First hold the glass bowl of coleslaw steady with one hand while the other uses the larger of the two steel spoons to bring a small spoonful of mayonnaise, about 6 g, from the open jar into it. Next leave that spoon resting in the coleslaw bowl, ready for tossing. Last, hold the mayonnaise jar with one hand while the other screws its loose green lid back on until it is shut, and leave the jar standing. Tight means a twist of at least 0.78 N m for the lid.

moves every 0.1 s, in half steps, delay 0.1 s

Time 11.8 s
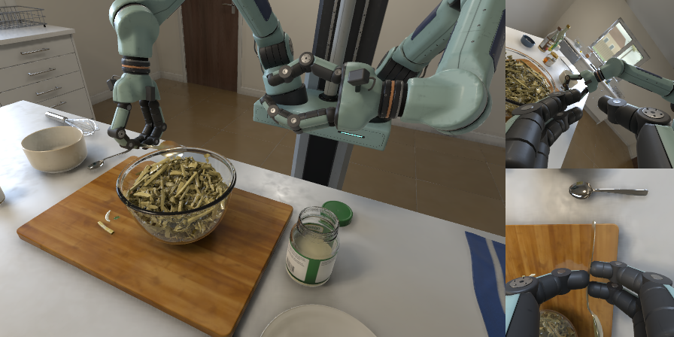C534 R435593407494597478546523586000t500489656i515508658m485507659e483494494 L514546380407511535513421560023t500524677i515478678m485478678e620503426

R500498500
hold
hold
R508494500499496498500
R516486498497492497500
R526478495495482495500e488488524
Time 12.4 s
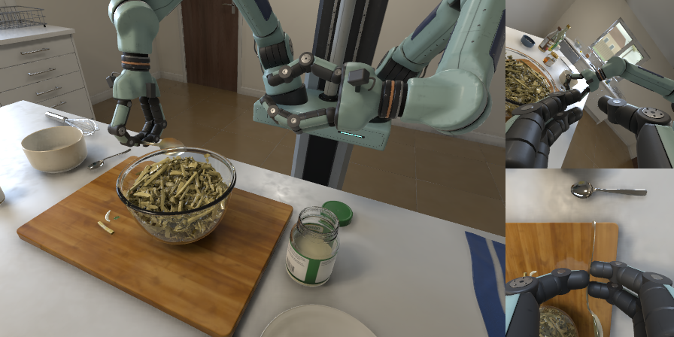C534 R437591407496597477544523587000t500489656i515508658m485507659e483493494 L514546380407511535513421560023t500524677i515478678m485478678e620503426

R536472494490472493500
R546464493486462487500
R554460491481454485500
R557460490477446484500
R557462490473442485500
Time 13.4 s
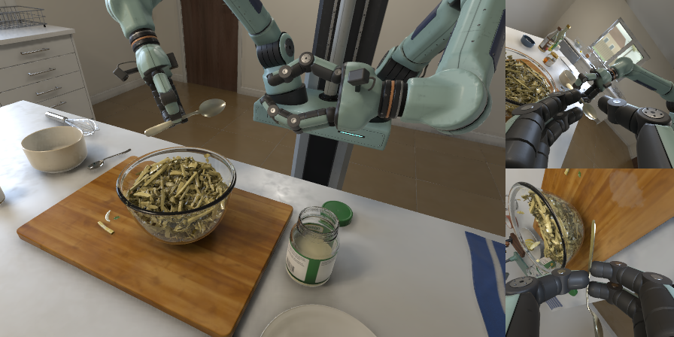C534 R466573401546576454474561575000t500489656i515508658m485507659e467493512 L514546380407511535513421560023t500524677i515478678m485478678e620503425

R557474490451452489500
R557476488450456491500i500488493m500486491
R557478488446458493500
R557478490443460491500e451550510
R557478488441464492500e448558507
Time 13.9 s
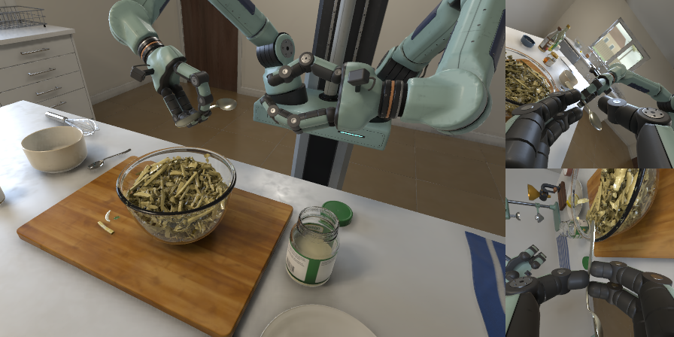C534 R481566398570549448458587525000t500489656i515508658m485507659e456502515 L514546380407511535513421560023t500524677i515478678m485478678e620503425

R557480488440468492500
R559480487438472493500
R557482488438476493500
R555482488440480492500
R547486491448486494500
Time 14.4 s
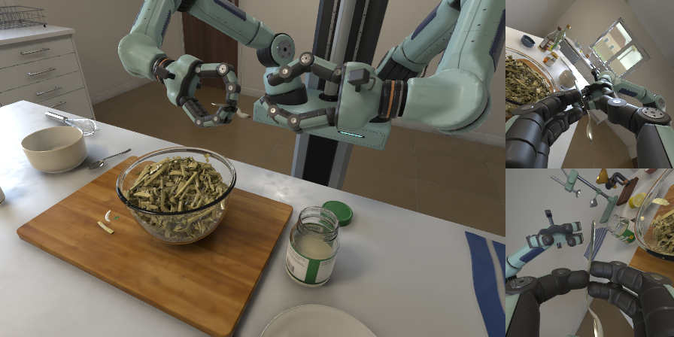C534 R497560395585515450464587466000t500489656i515508658m485507659e444519514 L514546380407511535513421560023t500524677i515478678m485478678e620503426

R538488493459490495500
R526490495470492496500
R515494496480496497500
R508498498491498498500
R504500501498500499500
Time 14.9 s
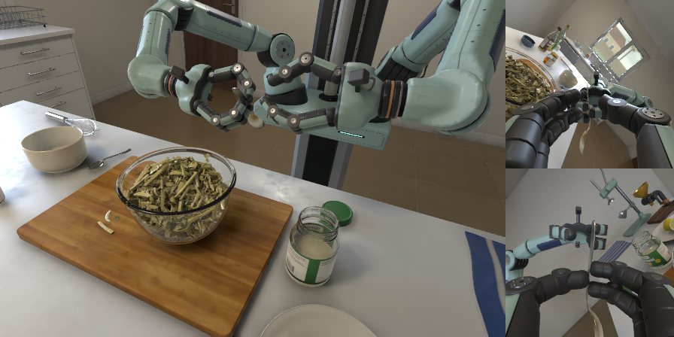C534 R503558394588501453469577444000t500489656i515508658m485507659e441529511 L514546380407511535513421560023t500524677i515478678m485478678e620503426

hold
hold
hold
L495502504500498500500
L485504506
L474506512501496502500
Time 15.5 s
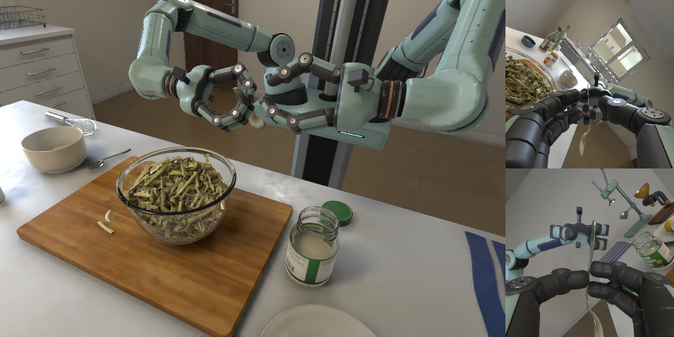C534 R503558394588500453469577444000t500489656i515508658m485507659e440530512 L513547380407511534513421560023t500524677i515478678m485478678e620503426

L465508514501494504500
L465508514
L468506513501496502500
L474504510e481498505
Rt500514493m500485491 L477502509
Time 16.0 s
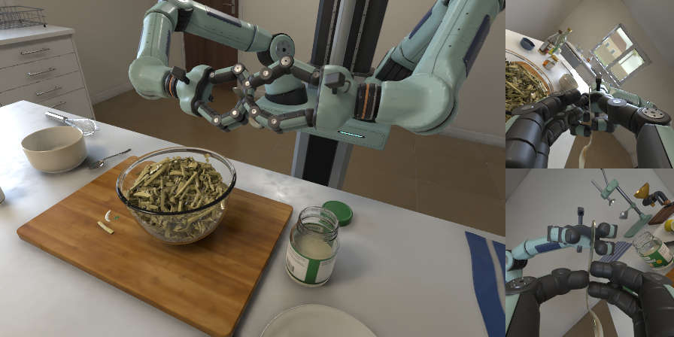C534 R503558394588500452469577444000t500489656i515508658m485507659e440530512 L504548383405508531513421560023t500524677i515478678m485478678e616502427

L477502509
L481502505
L487500506
L491500505
hold
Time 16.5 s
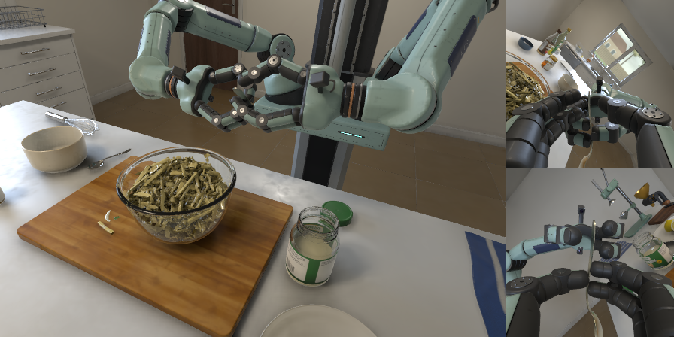C534 R503558394588500452469577444000t500489657i515508659m485507659e440530512 L500549385405508531513421560023t500524677i515478678m485478678e613503427

hold
hold
Lt500496500i500504500m500504500
Lt500495500i500505500m500505500
Lt500495500i500505500m500505500
Lt500495500i500506500m500506500
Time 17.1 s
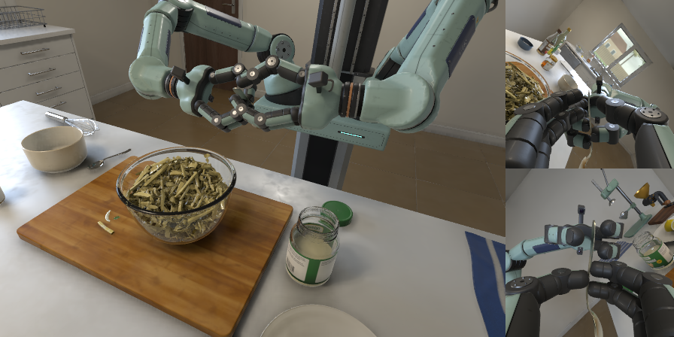C534 R503558394588500452469577444000t500489657i515508659m485507659e440530512 L500549385405508531512421560015t500520677i515482678m485482678e613503427

Lt500495500i500505500m500505500
Lt500495500i500506500m500506500
Lt500495500i500506500m500506500
Lt500495500i500506500m500506500
Lt500495500i500505500m500502500
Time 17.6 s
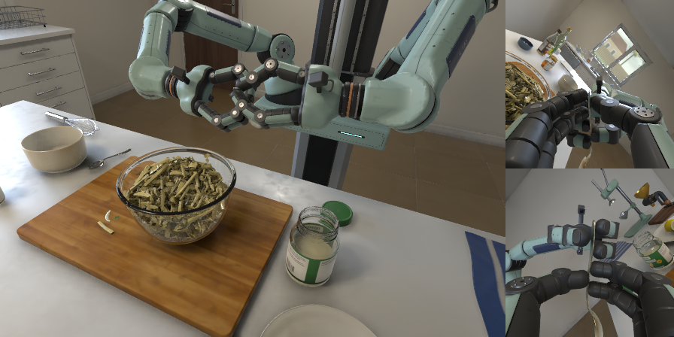C534 R503557394588500452469577444000t500488657i515508658m485507659e440530512 L500549385405508531512421560000t500512677i515490679m485489679e613503427

Lt500496498i500504498m500505498
Lt500485492i500512494m500514494
Lt500475485i500520489m500522489
Lt500472483i500522488m500524487
Li500523488m500524487
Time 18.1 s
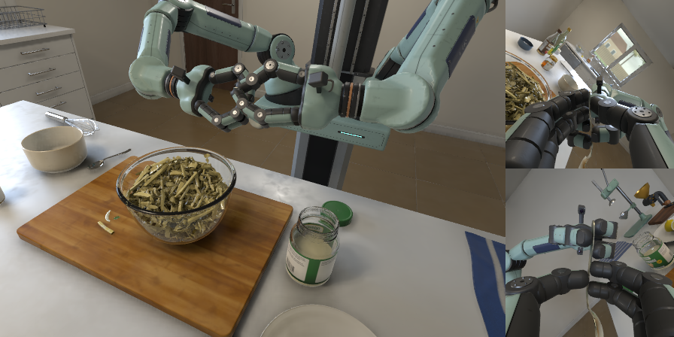C534 R503557394588500453469577444000t500488657i515508659m485507659e440530512 L500549385405508531512421560000t500510675i515492677m485491678e613503427

hold
Li500522489
hold
Rt500511494i500491495m500488493
Rt500504498i500497498m500496498
Rt500499500i500501500m500500501
Rm500501500
hold
Rt500500499i500501499m500501499
Rt500497499i500503499m500503499
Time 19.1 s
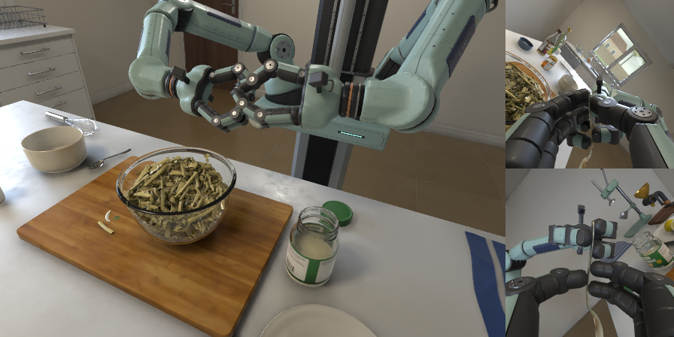C534 R503558394588500452469577444001t500486658i515510659m485509660e440530512 L500549385405508531512421560000t500509675i515492677m485491678e613503427

Rt500492500i500509500m500509499
Rt500488501i500511501m500513500
Rt500488501i500513501m500513501
Ri500510501m500510501
hold
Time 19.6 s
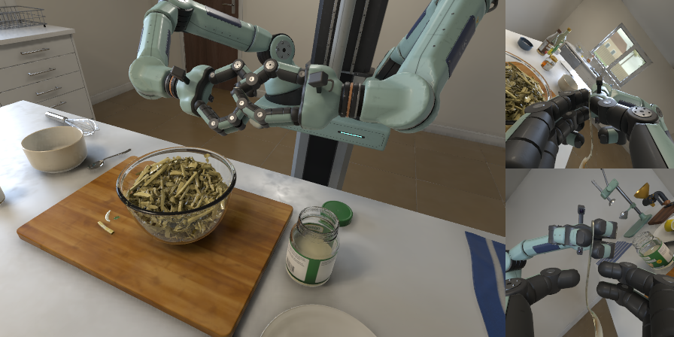C534 R503558394588500452469577444028t500473658i515523660m485523660e440530512 L500549385405508531513421560000t500509675i515492677m485491678e613503427

Rt500499500
hold
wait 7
R497500503 L506498498
R489500505 L511498495
R478500510 L520494490500498500500
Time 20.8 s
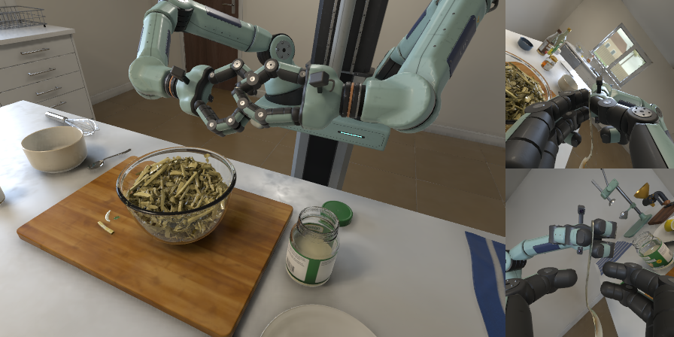C534 R502558395588500452469577444032t500472658i515526660m485526660e440530512 L501549384405508530512421560000t500509675i515492677m485491678e614502427

R468498513501500502500 L529488484496496501500
R457494510502504508500 L536478473492492502500
R451490502503510512500 L540470464487486506500
R445490489505514517500 L541462453483480507500
R443490475507518523500 L541458447479474506500
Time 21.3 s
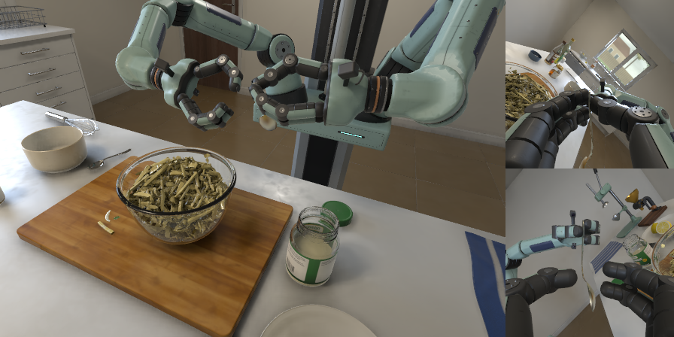C534 R491556395585508447460575448032t500472658i515526660m485526660e441524516 L510542376402507520509427568000t500509675i515492677m485491678e621498429

R444492464508520527500 L541458440474472505500
R443496462509522531500 L543462438473470506500
R443502460509524531500 L542468436472468504500
R445506460509524531500 L542474436471468502500
R445512460511524530500 L543478434471468500500
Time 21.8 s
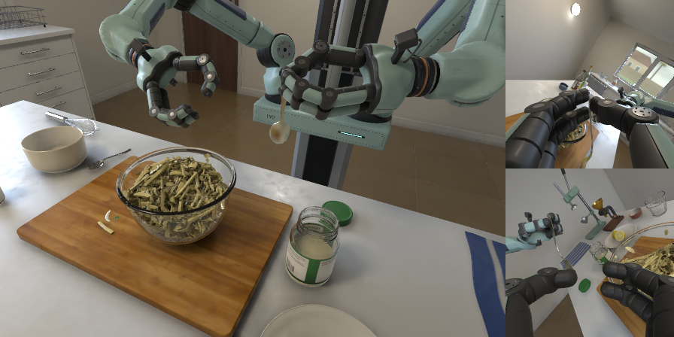C534 R475557385568532434433565463032t500472658i515526660m485526660e448513515 L521533359400505492490446584000t500509675i515492677m485491678e629492435

R446516457511524532500 L545484431473466499500
R447520459511522530500 L545488431473466499500
R447522461509522531500 L541490434472466498500
R447528461511522530500 L537494440476470495500
R449528460511520530500 L531496449480474495500
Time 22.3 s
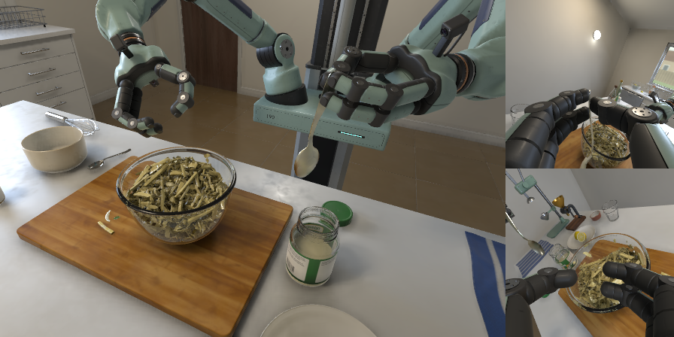C534 R460563374543554427413546483032t500472658i515526660m485526660e457506508 L532530341407502463464468588000t500509675i515492677m485491678e633490438

R451530460511520530500 L524496462484480496500
R454532461510520528500 L516498477491486498500
R459530466511518524500 L507498490496492499500
R465524473509514523500
R476518480507510517500
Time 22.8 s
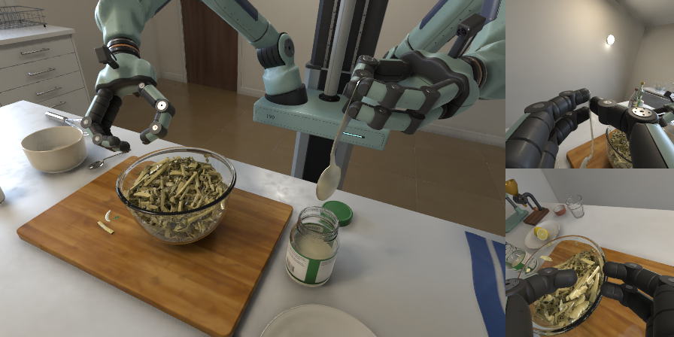C534 R448570365518567428403525500032t500472658i515526660m485526660e465506497 L536530335412500453454476586000t500509675i515492677m485491678e634489438

R486512487505508511500
R492506494
hold
hold
R502500501
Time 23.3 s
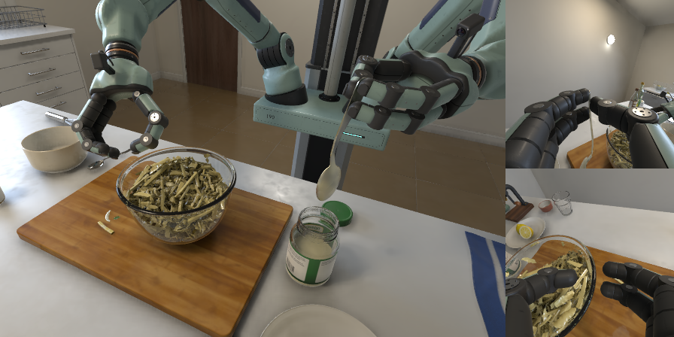C534 R446572363512569429402521504032t500472658i515526660m485526660e468506494 L536530335412500453454476586000t500509675i515492677m485491678e634489438

hold
R502502499 L500504500
R499510498 L500512500498500501500
R500520494 L498524499498500499500
R502530491 L498538499495500497500
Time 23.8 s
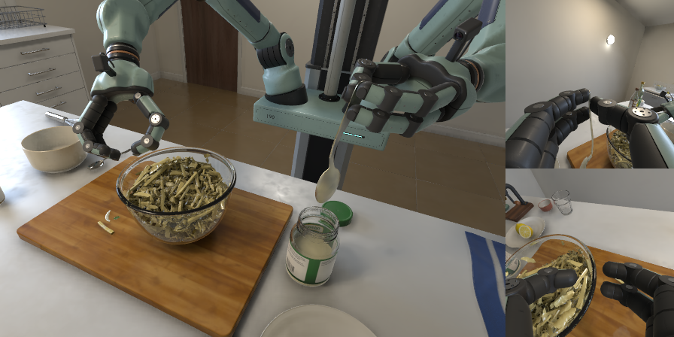C534 R446574362512569429402521504032t500472658i515526660m485526660e467507493 L536532335412500453454477586000t500509675i515492677m485491678e633490437

R501536489 L498548501495500497500
R502536491 L498554501495500497500
R502532491498500501500e486520494 L499550502493500498500
R502530491 L499548504493500498500
R500526492 L499540502495500497500
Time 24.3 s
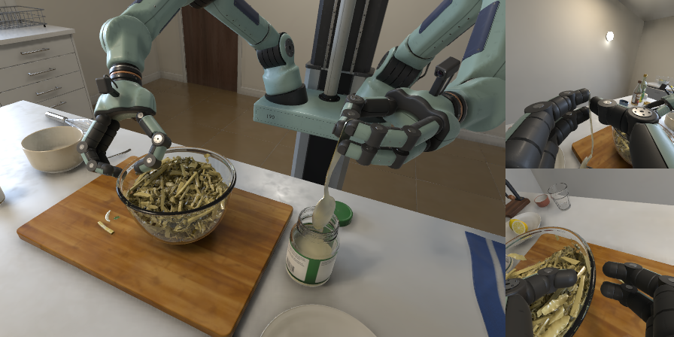C534 R446583360512569429402521504032t500472658i515526660m485526660e465512491 L535545335412500453454483587000t500509675i515492677m485491678e632495432

R502520491 L499530502
R502516493 L501518502
R501512496
R501506498
Rt500500501
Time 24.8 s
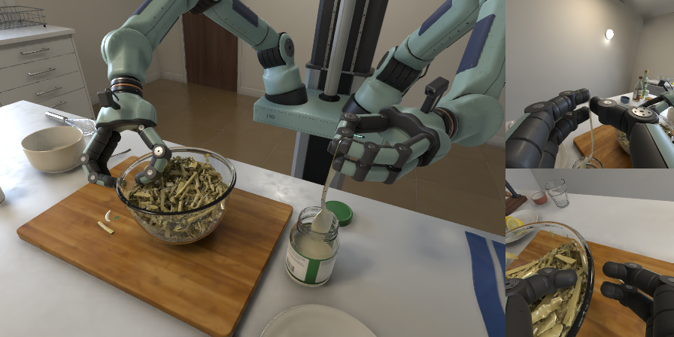C534 R447586358512569428402521504032t500472658i515526660m485526660e465514489 L535550336412500453454484587000t500509675i515492677m485491678e631497430

hold
R500502500
hold
Lt500474485m500525487
hold
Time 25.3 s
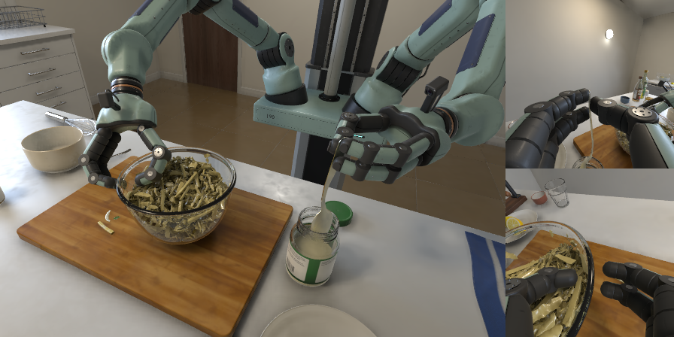C534 R447587358512569428402521504032t500472659i515526660m485526660e465514489 L535549336412500453454484587000t500509675i515492677m485491678e631496431

hold
hold
hold
hold
hold
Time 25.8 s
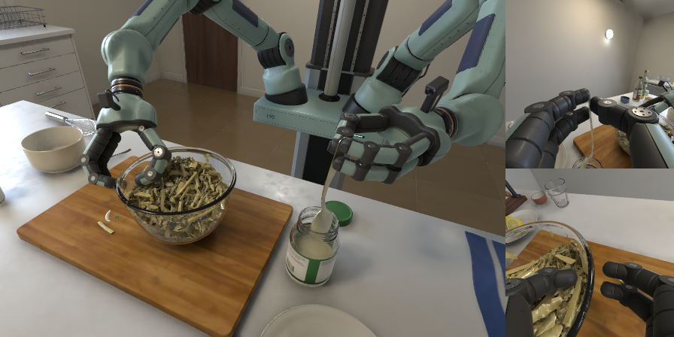C534 R447587358512569429402521504032t500472659i515526660m485526660e465514489 L535549336412500453454484587000t500510675i515492677m485491678e631496431

hold
hold
hold
hold
hold
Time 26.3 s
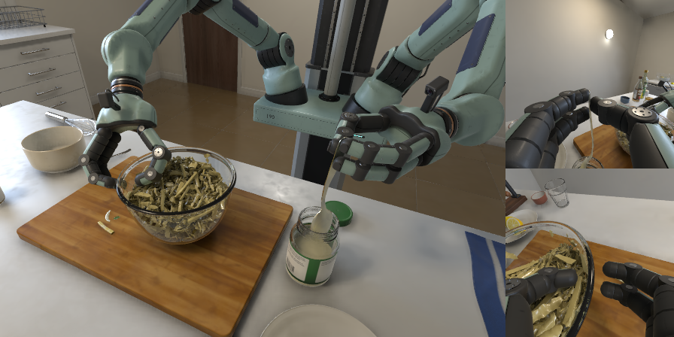C534 R447587358512569429402521504032t500472659i515526660m485526660e465514489 L535549336412500453454484587000t500510675i515492677m485491678e631496431

hold
Rt500500499
hold
hold
hold
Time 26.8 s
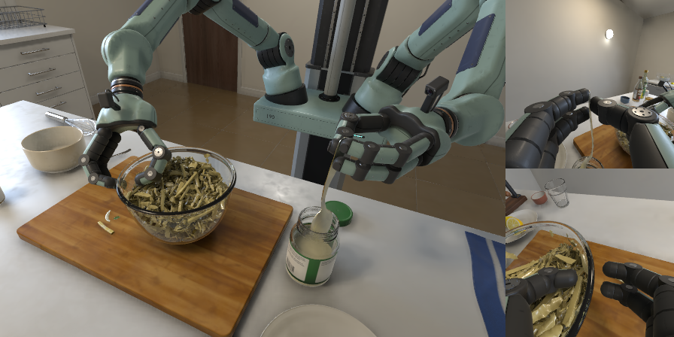C534 R447587358512569429402521504032t500472658i515526660m485526660e465514489 L535549336412500453454484587000t500510675i515492677m485491678e631496431

Rt500500501
hold
hold
hold
hold
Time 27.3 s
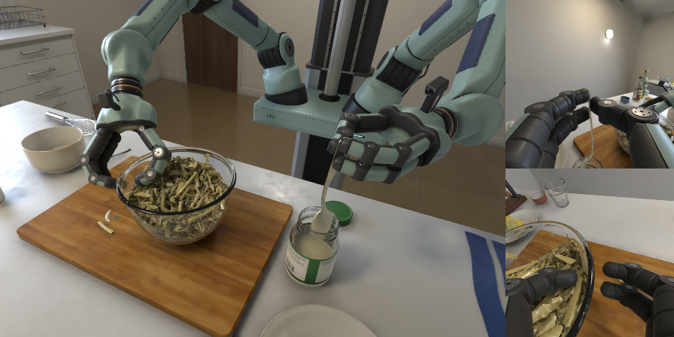C534 R447587358512569429402521504032t500472658i515526660m485526660e465514489 L535549336412500453454484587000t500510675i515492677m485491678e631496431

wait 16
Rt500499501
Rt500500501
Rt500504500i500496500m500496500
Rt500505500i500495500m500495500
Rt500505500
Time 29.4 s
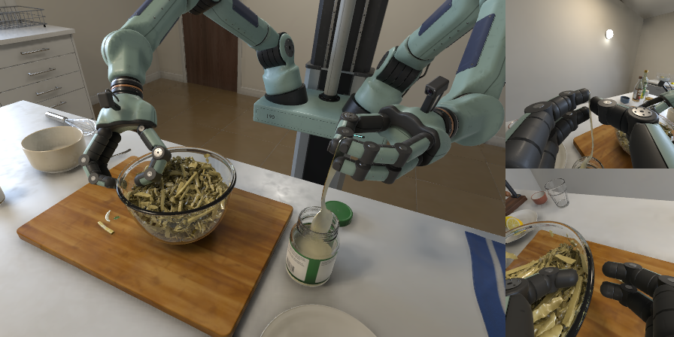C534 R447587358512569429402521504026t500475659i515524660m485524660e465514489 L535549336412500453454484587000t500510675i515492677m485491678e631496431

Ri500495500m500495500
Rt500503500i500495500m500495500
Rt500503500i500495500m500495500
Rt500503500i500495500m500495500
Rt500504500i500495500m500495500
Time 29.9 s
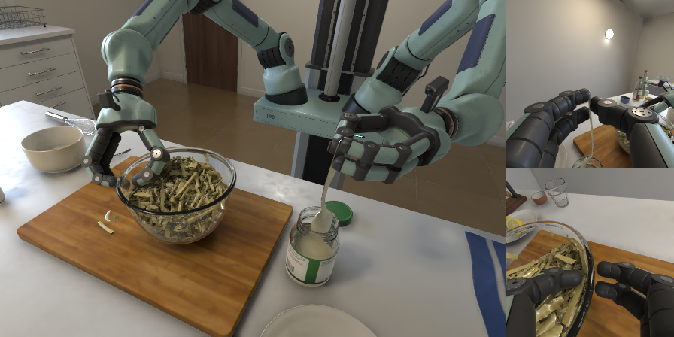C534 R447587358512569429402521504015t500479659i515517660m485517660e465514489 L535549336412500453454484587000t500510675i515492677m485491678e631496431

Rt500504500i500495500m500495500
Rt500504500i500495500m500495500
Rt500504499i500495500m500495500
Rt500505499i500495500m500495500
Rt500505500i500495500m500499500
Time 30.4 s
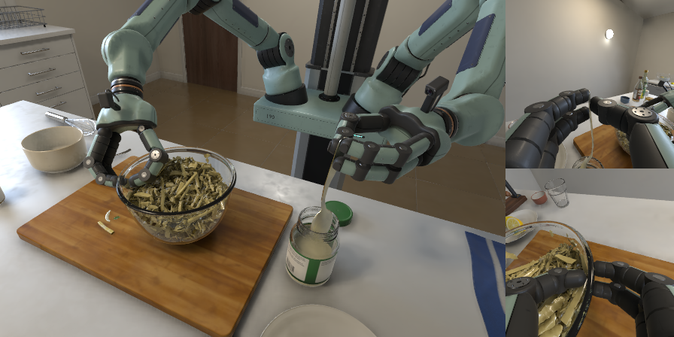C534 R447587358512569429402521504003t500485659i515510660m485510660e465514489 L535549336412500453454484587000t500510675i515492677m485491678e631496431

Rt500499500i500495500m500501500
Rt500504498i500496498m500495498
Rt500512493i500491494m500489494
Rt500519488i500486490m500484491
Rt500519487i500485490m500484490
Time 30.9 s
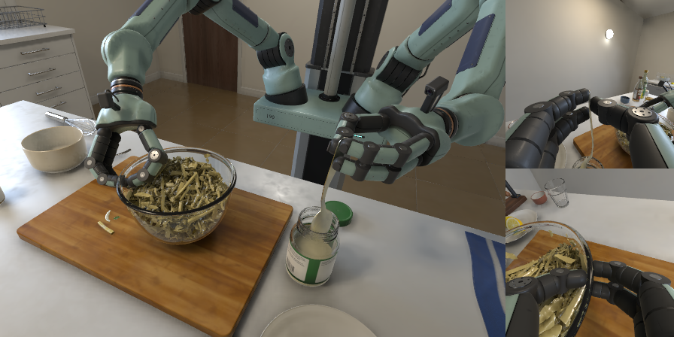C534 R447587358512569429402521504000t500487658i515507660m485509660e465514489 L535550336412500453454484587000t500510675i515492677m485491678e631496431

hold
hold
hold
hold
hold
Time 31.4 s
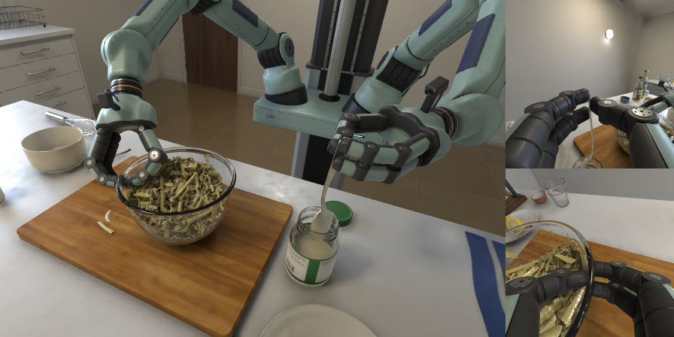C534 R447587358512569429402521503000t500487658i515508660m485509660e465514489 L535549336412500453454484587000t500510675i515492677m485491678e631496431

L500500500
L500510500498500499500
L500524500
L500540500498500499500
L500552500
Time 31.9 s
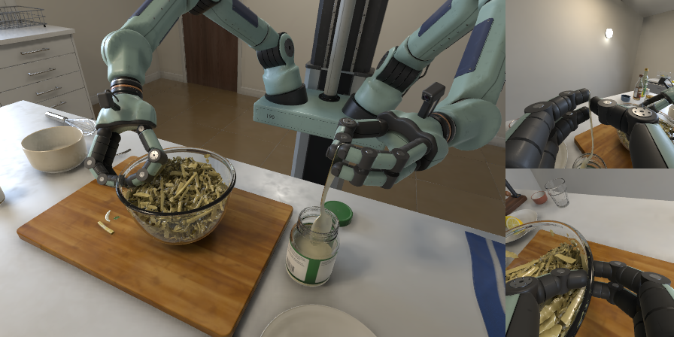C534 R447587358512569429402521503000t500487658i515508660m485509660e465514489 L535554335412500453454486587000t500510675i515492677m485491678e631499429

L501556498498500499500
L503556497
L504546493503500503500
L507534488515500508500
L510520483524500512500
